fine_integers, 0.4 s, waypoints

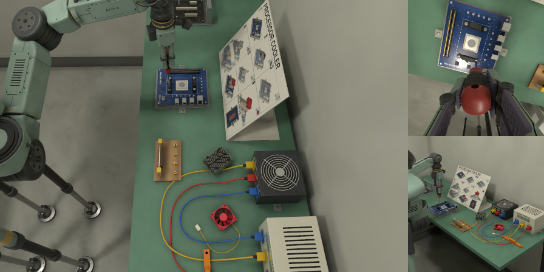R 600 370 995, -1 0 -100, 26 -96 0, 31. Camera 668 -338 1745, 5 48 -87, 100 -4 3
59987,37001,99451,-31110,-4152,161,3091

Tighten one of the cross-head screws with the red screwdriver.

59976,37010,100182,-29547,-10688,176,2246
